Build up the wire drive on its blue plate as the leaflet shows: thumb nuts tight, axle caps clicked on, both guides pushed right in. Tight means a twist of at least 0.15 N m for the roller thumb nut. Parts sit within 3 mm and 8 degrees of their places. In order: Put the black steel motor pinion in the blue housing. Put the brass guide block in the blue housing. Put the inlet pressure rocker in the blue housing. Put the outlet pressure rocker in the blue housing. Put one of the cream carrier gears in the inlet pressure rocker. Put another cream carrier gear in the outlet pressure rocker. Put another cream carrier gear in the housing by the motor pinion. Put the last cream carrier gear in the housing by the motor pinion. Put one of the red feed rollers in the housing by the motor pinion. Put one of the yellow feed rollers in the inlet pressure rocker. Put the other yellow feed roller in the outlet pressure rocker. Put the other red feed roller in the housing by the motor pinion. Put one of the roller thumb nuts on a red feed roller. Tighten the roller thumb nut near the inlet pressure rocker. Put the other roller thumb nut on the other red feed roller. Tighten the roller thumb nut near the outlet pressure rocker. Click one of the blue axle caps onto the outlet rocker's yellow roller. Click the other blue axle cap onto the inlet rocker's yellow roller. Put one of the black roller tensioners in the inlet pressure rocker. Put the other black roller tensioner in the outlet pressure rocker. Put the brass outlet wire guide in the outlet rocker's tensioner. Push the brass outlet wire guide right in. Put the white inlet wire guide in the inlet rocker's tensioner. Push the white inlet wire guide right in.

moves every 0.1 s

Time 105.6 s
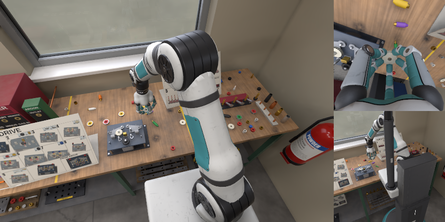C553 R470673386501600501594500467032t500477646i522493647m515520646r486520646l478493647e511546318

R468487458499495501500
R468489459499495500500
R469493461499495500500
R477502470500496501500
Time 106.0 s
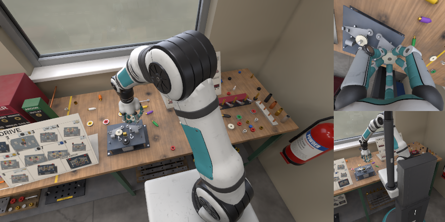C553 R455669368501600500597499474032t500477646i522493647m515520646r486520646l478493647e507542308

R486508481500497501500
R494506490499498500500
hold
hold
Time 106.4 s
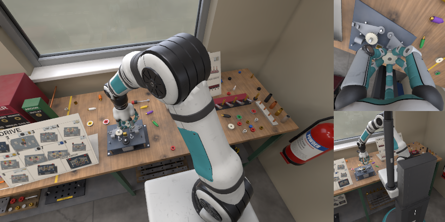C553 R451672363501600500597499478032t500477646i522493647m515520646r486520646l478493647e505543307

hold
Rt500511495i481505490m488486491r512487491
R501501499
R501507499
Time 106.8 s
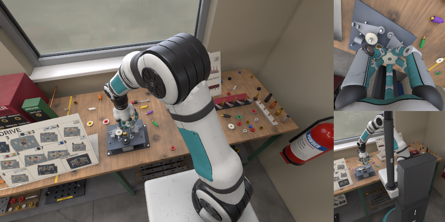C553 R451673363500600500597500478032t500477646i522493647m515520646r486520646l478493647e505543307

R501513499
R501515499
R502514499
R502508499
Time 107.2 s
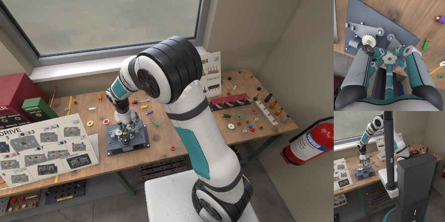C553 R451679363500600500597499478032t500477646i522493647m514520646r486520646l478493647e503545310

hold
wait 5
R501500499
R500500499501500501500
R500501500
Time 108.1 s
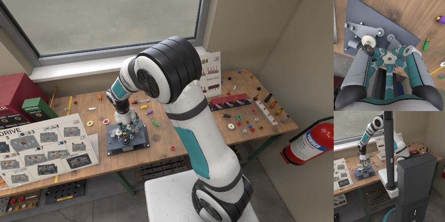C553 R451680363500600500597500477032t500477646i522493647m514520646r486520646l478493647e502545310

R501501500
R502502499
R502503499
R501504499
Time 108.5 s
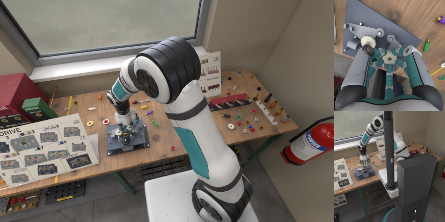C553 R451681363500600501597501478032t500477646i522493647m514520646r486520646l478493647e502546311

R501503499
R501502499t500506498i490503495m494493496r506493496l509503496
Rt500501500i499500500m500499500r500499500l501500500
R501499500t500499500i501500500m500501500r500501500l499500500
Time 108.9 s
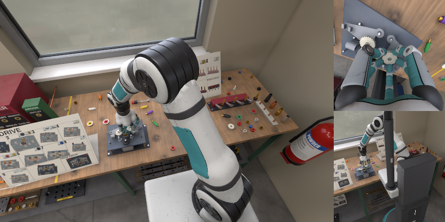C553 R451682363500600501597500478033t500476647i523493647m515520646r486520646l478493647e501547311

Rm500501500r500501500
Rt500499499i500500499l500500499
Ri501499499m500501499r500501499l499500499
Rt500497499i503499499m502502499r498502499l497499499
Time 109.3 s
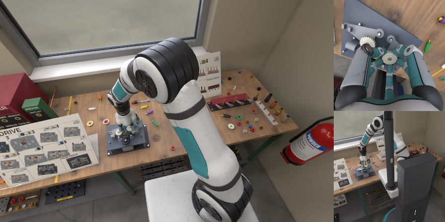C553 R451682363500600501597500478036t500475646i525492647m516521646r485522646l476493647e501547311

Rt500497500i503499500
R501499499t500498500l498499500
Rm500500501r500500501l498499501
Rt500499501m500500501r500500501
Rl499499500
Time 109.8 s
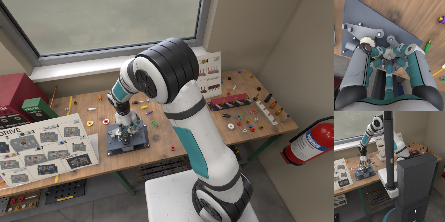C553 R451682363500600501597501478041t500472646i527491647m517523646r483523646l473492647e501547311

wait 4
R502499499
hold
hold
hold
R504488500t500498500i502499500m501502500r499502500l498499500
R509479502500501500500
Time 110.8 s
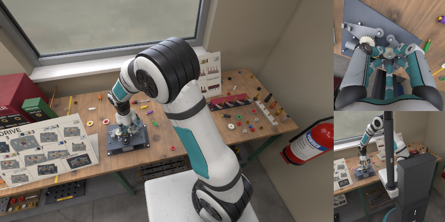C553 R452681363500600501597501478042t500471647i528491647m518523647r483523647l472491646e503546310

R524484507500503500500
R540494513499504500500l499500500
R547501516499505500500
R548506515500505500500
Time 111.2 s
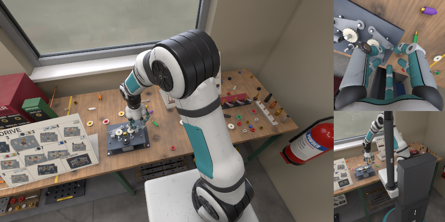C553 R466677368499600500596501472046t500469647i529491647m518525647r482525647l471490646e510542311

R547508515500504499500
R547508515500504499500
R547509515501505499500
R547509515501505500500
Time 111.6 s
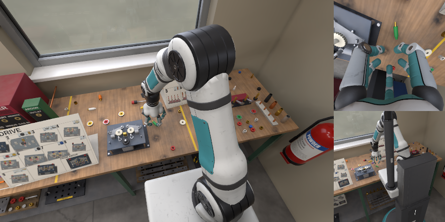C553 R487681375500600500594500465046t500469647i529491647m518525647r482525647l471490646e518542315

R547509515500505500500
R547509515500505499500
R547510515500505499500
R547511515501505500500
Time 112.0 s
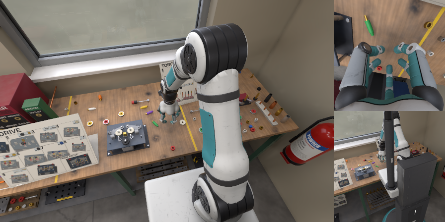C553 R507686382500600499591500458046t500469647i529491647m518525647r482525647l470490646e525544321

R545513515501505500500
R541515513500504499500
R530515509500503499500
R519514505501502499500
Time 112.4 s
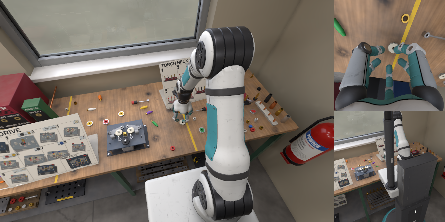C553 R524693387499600499588500452046t500469647i529491647m518525647r482525647l470490646e532548327

R509508502
R503502500500501500500
hold
hold
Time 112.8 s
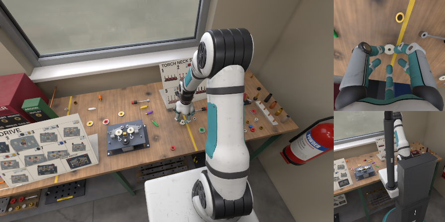C553 R526695388500600500587500451046t500469647i529491647m518525647r482525647l470490646e533549329

R500507499500505500500
R501515499500511500500
R501520499501513500500
R501521499501513500500
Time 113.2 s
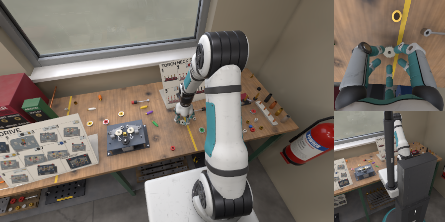C553 R526701388500600500580500440046t500469647i529491647m518525647r482525647l470490646e533553333

R501518499500508500500
R501514499
R501507499
R501502499
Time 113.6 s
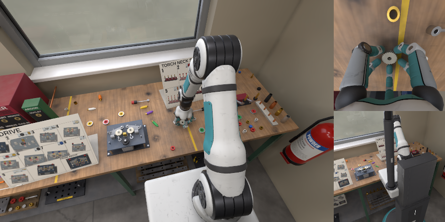C553 R527707388500600500575500434046t500469647i529491647m518525647r482525647l470490646e532557337

hold
Rt500504500i497501500m498497500r502497500l503501500
Rt500506500i495502500m497496500r503496500l504501500
Rm497496500r503496500l504501500
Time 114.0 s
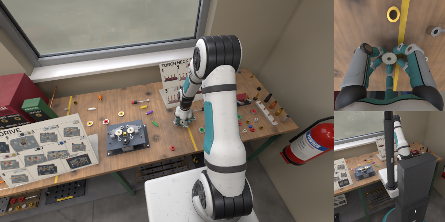C553 R527707388500600500575500434039t500473647i526492647m516522647r484522647l473491646e532557337

Rt500506500i495502500m497496500r503496500l504502500
Rt500506500i495501500m497496500r503496500l504502500
Rt500501500i495501500m499499500r500499500l504502500
Rt500500499i499500499l505501500
Rt500506497i494502497m496494497r504494497l505501498
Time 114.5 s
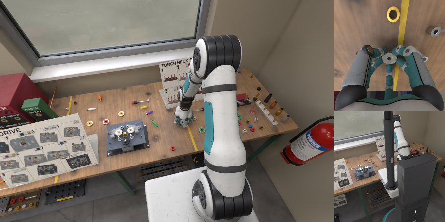C553 R527707388500600500576500434035t500475647i523493647m515521647r485521647l477493647e532557337

Rt500512495i488504494m492489494r509488494l511503494
Rt500516493i481506490m488483490r512483490l517505490
Ri481506490m488483490r512483490
hold
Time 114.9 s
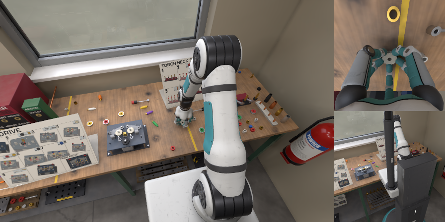C553 R527707388500600500576500434031t500478647i522493646m515519647r486520647l478493646e532557337

hold
Rr512484490
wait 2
R500487499
R499473499m487485490l517504491
R494464496501498500500
